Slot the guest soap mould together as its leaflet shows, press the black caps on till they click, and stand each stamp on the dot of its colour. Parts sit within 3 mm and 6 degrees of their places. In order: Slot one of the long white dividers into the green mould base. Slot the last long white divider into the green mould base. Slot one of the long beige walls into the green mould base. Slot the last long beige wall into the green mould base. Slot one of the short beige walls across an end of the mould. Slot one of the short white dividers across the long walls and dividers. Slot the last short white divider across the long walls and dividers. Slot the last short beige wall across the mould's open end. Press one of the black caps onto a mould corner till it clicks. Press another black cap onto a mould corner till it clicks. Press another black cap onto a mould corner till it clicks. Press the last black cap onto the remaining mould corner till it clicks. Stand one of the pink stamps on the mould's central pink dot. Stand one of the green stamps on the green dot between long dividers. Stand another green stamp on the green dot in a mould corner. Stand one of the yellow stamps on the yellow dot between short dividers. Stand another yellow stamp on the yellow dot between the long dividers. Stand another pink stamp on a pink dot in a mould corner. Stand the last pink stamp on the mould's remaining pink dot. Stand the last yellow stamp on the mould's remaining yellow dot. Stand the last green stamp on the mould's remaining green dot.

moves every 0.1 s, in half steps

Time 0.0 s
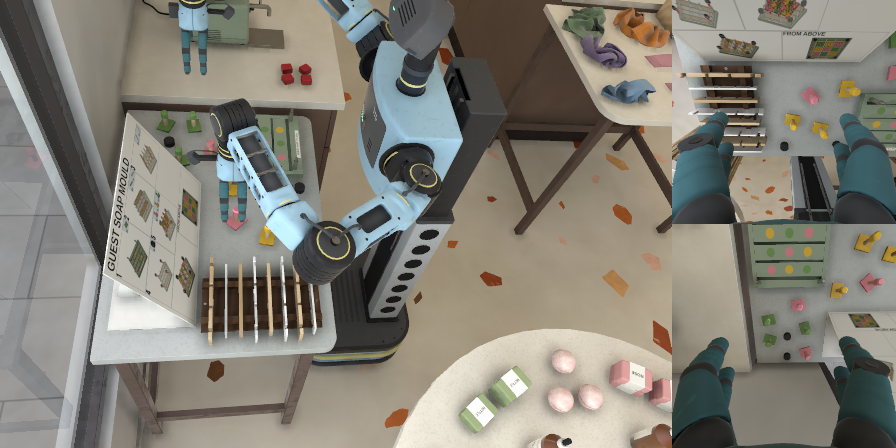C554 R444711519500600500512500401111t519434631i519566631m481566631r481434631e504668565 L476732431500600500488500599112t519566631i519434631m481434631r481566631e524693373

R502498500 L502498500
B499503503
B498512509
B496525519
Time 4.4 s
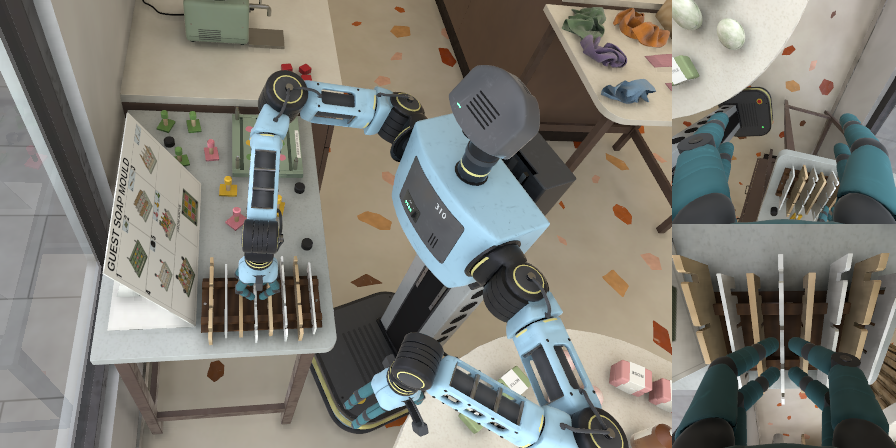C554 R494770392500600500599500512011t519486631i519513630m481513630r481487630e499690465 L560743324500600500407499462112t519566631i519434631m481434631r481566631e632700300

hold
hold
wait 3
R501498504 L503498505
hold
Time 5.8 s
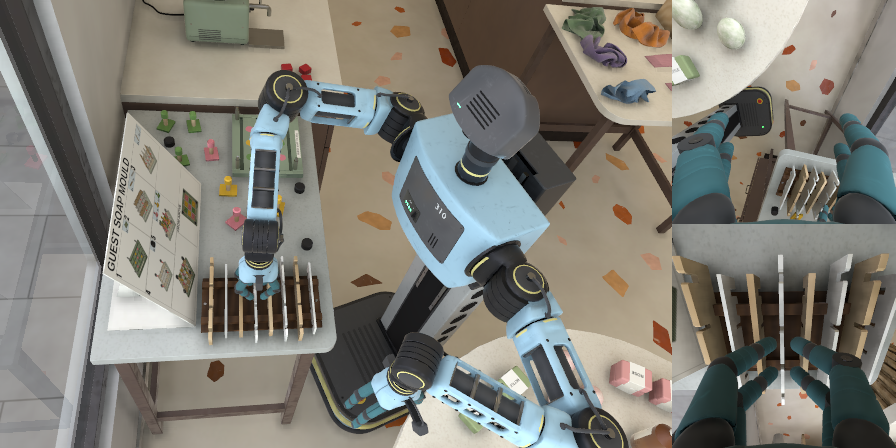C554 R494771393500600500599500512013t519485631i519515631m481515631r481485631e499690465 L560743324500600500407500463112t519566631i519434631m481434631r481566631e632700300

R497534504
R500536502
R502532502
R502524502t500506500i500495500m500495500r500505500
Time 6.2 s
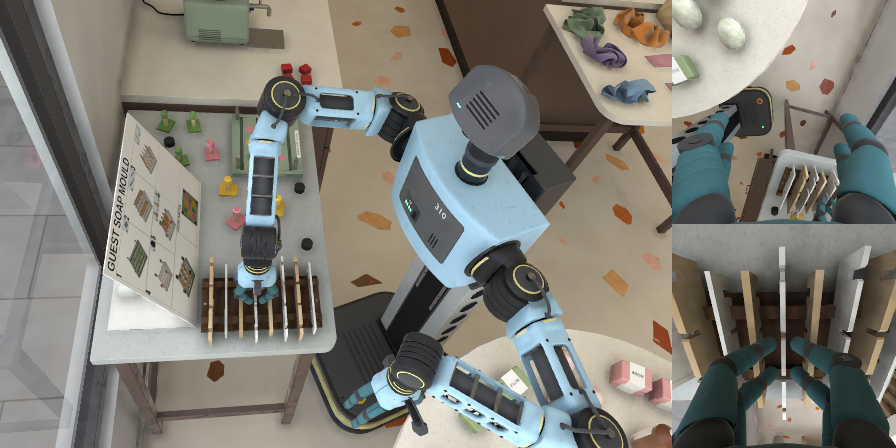C554 R494777393500600500599500512013t519485631i519515631m481515631r481485631e499693464 L560743324500600500407500463112t519566631i519434631m481434631r481566631e632700300

R502516502
R502510502t500506500
Rt500506500i500495500m500495500r500505500
Rt500506500i500495500m500495500r500505500
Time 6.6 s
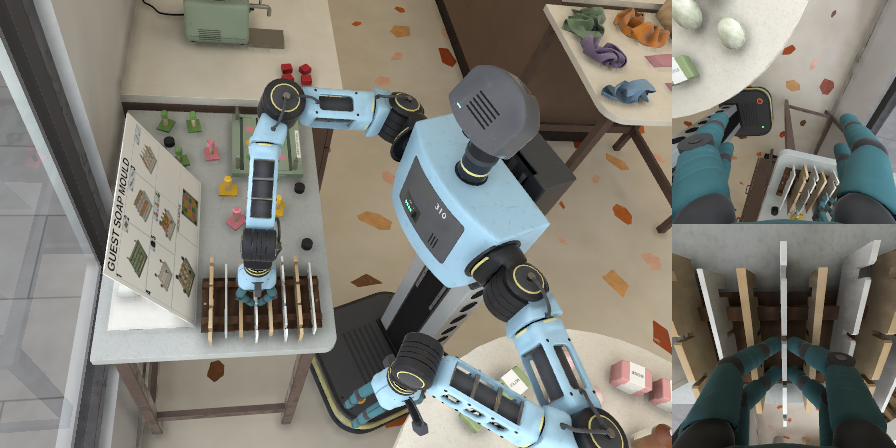C554 R494778393500600500599500512002t519492632i519510631m481510631r481491631e498694464 L560743324500600500407500463112t519566631i519434631m481434631r481566631e632700300

Rt500500499i500500499m500500499r500505500
Rt500504498i500495498m500495498r500504498
Rt500509495i500487493m500487493r500511494
Rt500513493i500480490m500480490r500517490
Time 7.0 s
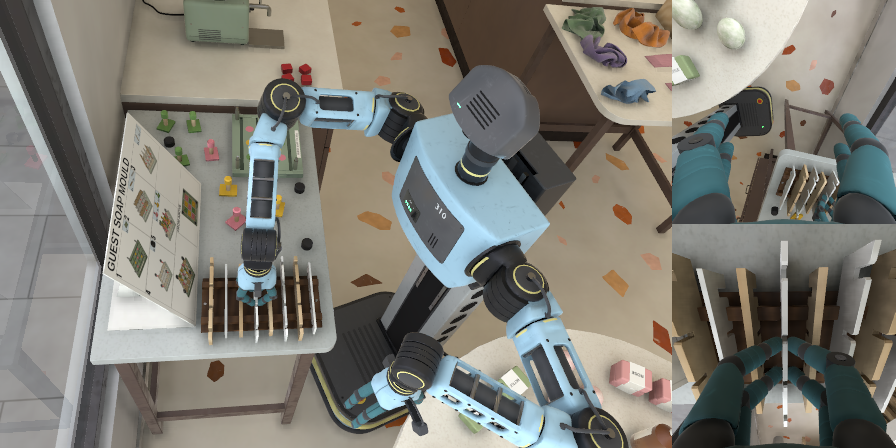C554 R494779393500600500599500512000t519493631i519509631m481509631r481493631e498694464 L560743324500600500407500463112t519566631i519434631m481434631r481566631e632700300

R502488502t500513494i500480490m500480490
R502466502r500517491
R500438514
R498414534
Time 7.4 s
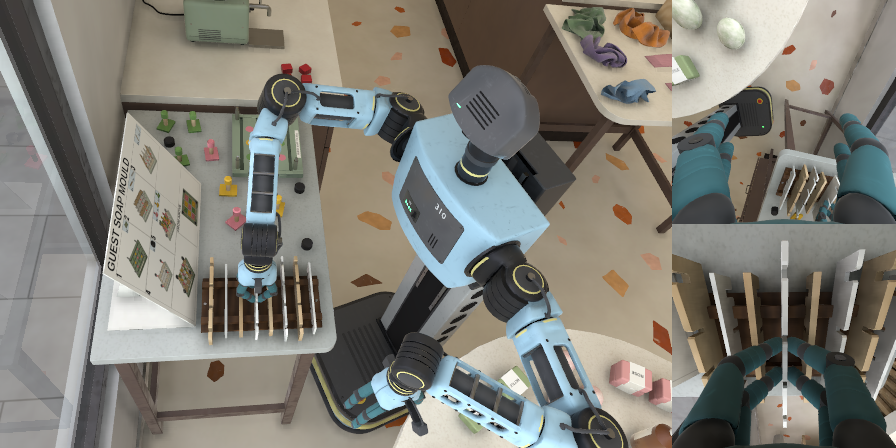C554 R494773393500600500599500512000t519493631i519509631m481508631r481493630e499692465 L560743324500600500407500463112t519566631i519434631m481434631r481566631e632700300

R495414568
R492432608
R489458640502500500500e514474632
R488478658e524488646
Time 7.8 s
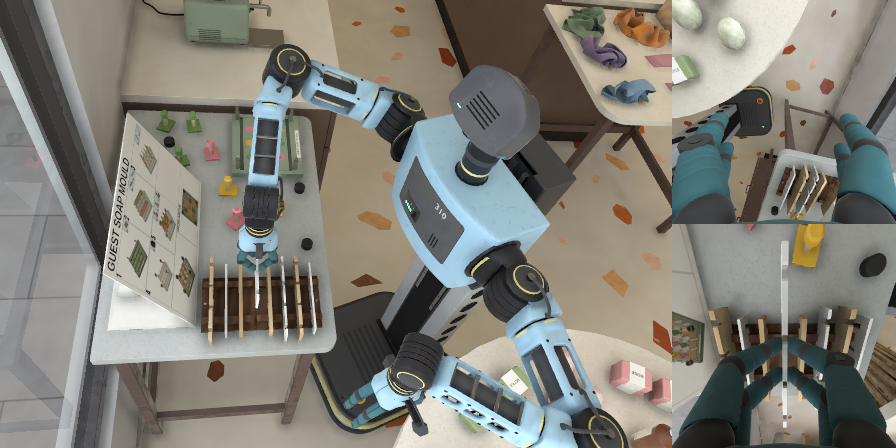C554 R492762410499600499599501512000t519493631i519509631m481508631r481493630e500686481 L560743324500600500407500463112t519566631i519434631m481434631r481566631e632700300

R489488664504500499500e536500648
R490492667e548514646
R490494667
R490494667504500499500
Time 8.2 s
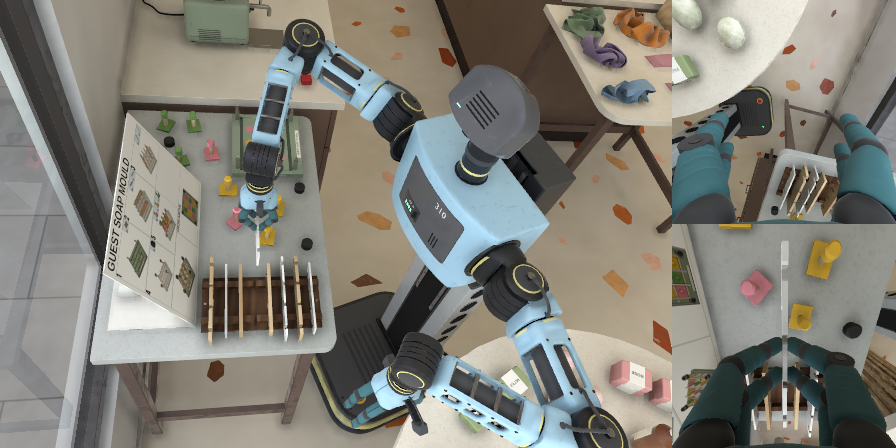C554 R490761437500600500599500512000t519493631i519509631m481508631r481493630e507687506 L560743324500600500407500463112t519566631i519434631m481434631r481566631e632700300

R491496665
R489496664506500499500
R489496664
R488496666506500499500
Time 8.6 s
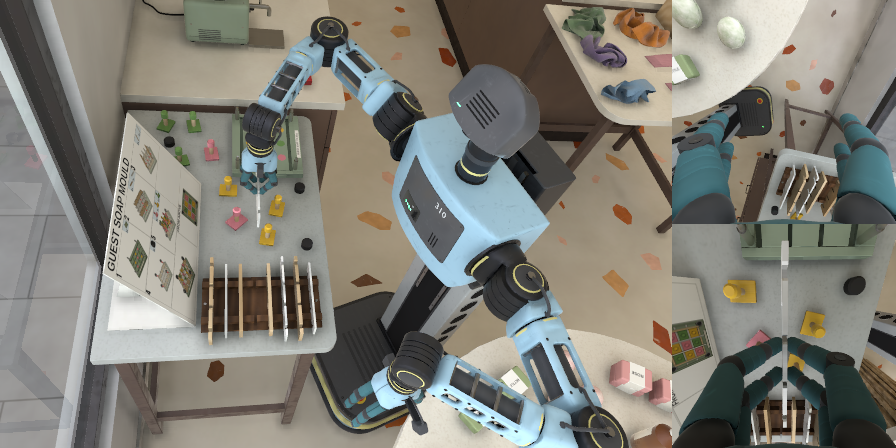C554 R488760464500600501599500512000t519493631i519509631m481508631r481493630e523697528 L560743325500600500407500463112t519566631i519434631m481434631r481566631e632700300

R490496667
R490496667506500499500
R490496667
R490496667506500499500
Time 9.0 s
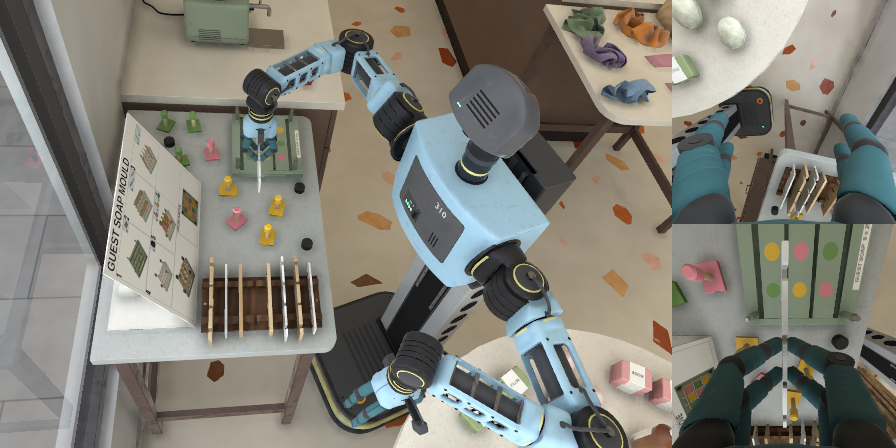C554 R486759490500600502599500513000t519493631i519509631m481508631r481493630e542710538 L560743325500600500407500463112t519566631i519434631m481434631r481566631e632700300

R491500665
R491508665506500499500e567532511
R493528641e552526507
R497556601e536522502
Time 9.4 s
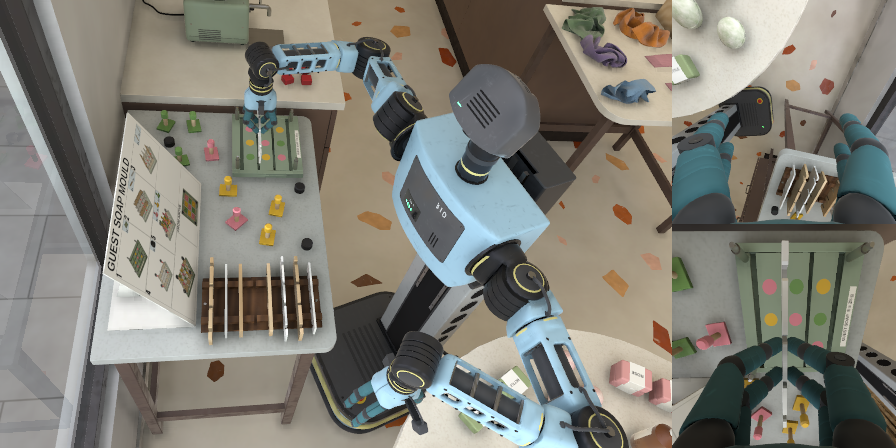C554 R484761515501600503599499513000t519493631i519509631m481508631r481493630e554716541 L560743325500600500407500463112t519566631i519434631m481434631r481566631e632700300

R501570557
R502566525
R503548509
hold
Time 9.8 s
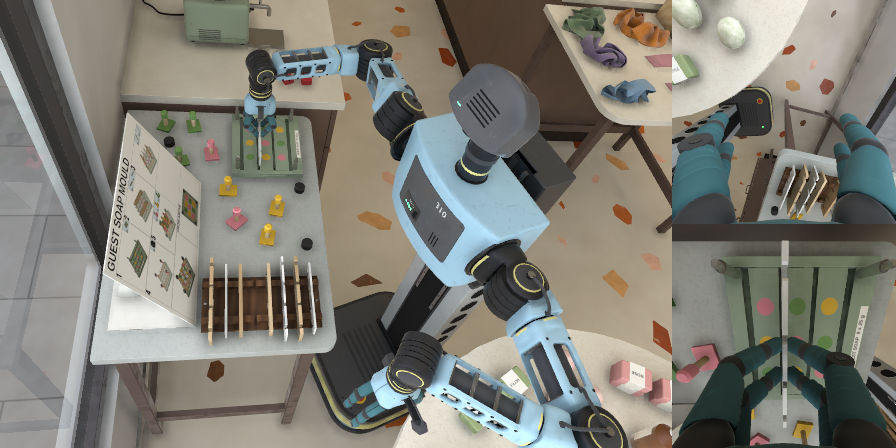C554 R484771520501600505599499513000t519493631i519509631m481508631r481493630e556717541 L560743325500600500407500463112t519566631i519434631m481434631r481566631e632700300

R502510502
hold
R502500500
hold
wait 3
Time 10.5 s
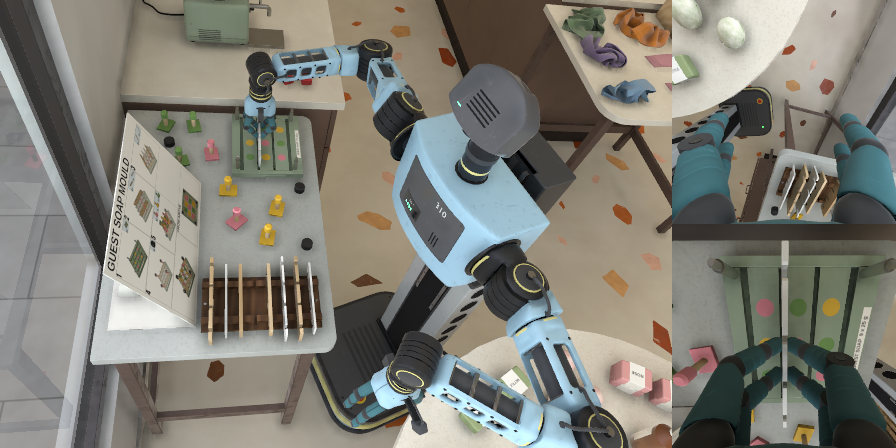C554 R484772520501600505599499513000t519493631i519509631m481508631r481493630e556717541 L560743325500600500407500463112t519566631i519434631m481434631r481566631e632700300

R504498499
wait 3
R502500498
R502502498500498498500
R502506498502498498500
R502510498
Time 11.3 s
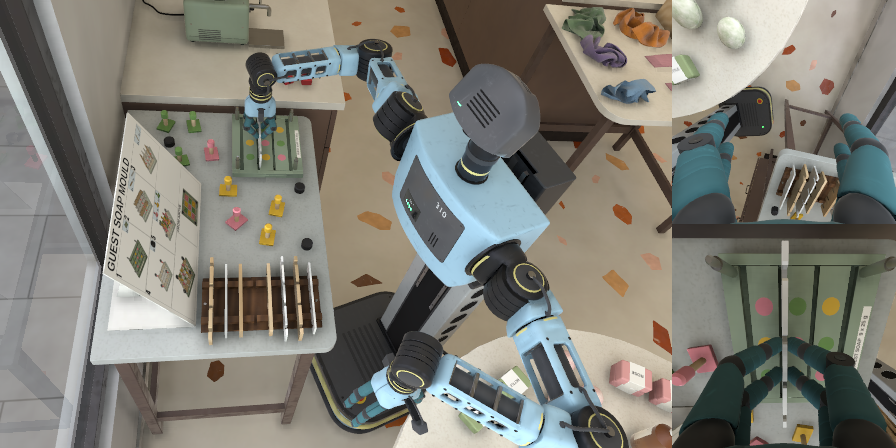C554 R484773520501600505599498513000t519493631i519509631m481508631r481493630e556716541 L560743325500600500407500463112t519566631i519434631m481434631r481566631e632700300

R502512498
R500508500
R498504500
R496502499
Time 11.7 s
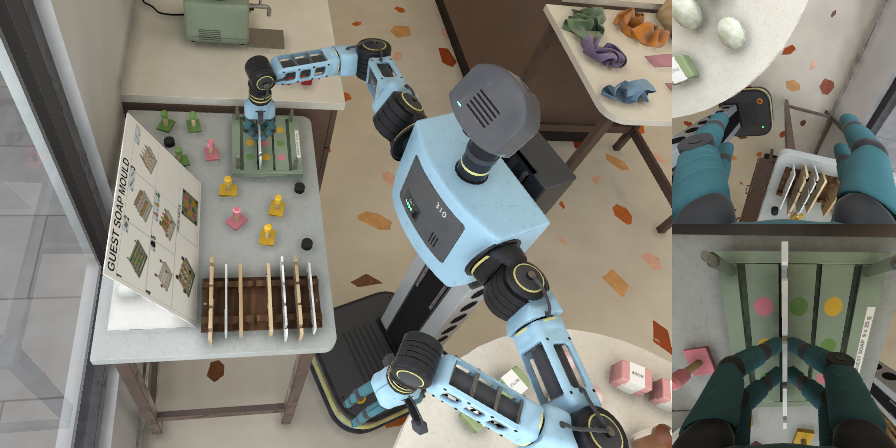C554 R484774519501600506599498513000t519493631i519509631m481508631r481493630e556716541 L560743325500600500407500463112t519566631i519434631m481434631r481566631e632700300

R496502499
R494502499
R496502497
R499502496
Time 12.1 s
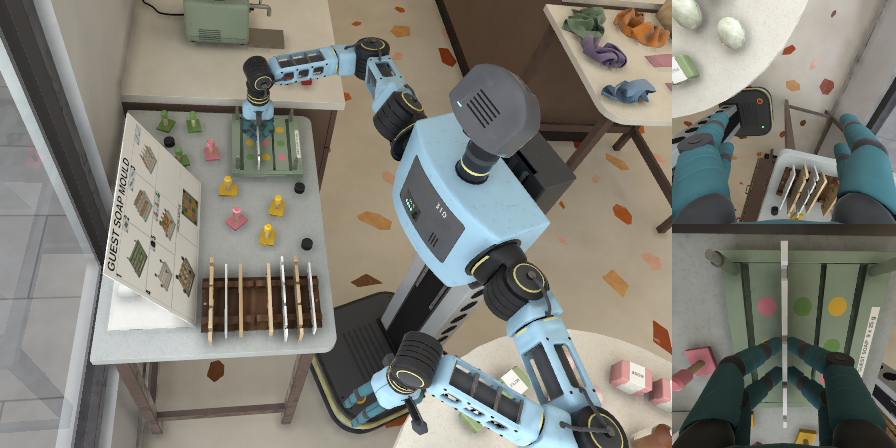C554 R483775519501600506599498513000t519493631i519508631m481508631r481493630e554716541 L560743325500600500407500463112t519566631i519434631m481434631r481566631e632700300

R505502493500500500500
R507504493498500500500
R507504495496500499500
R504506499494502499500
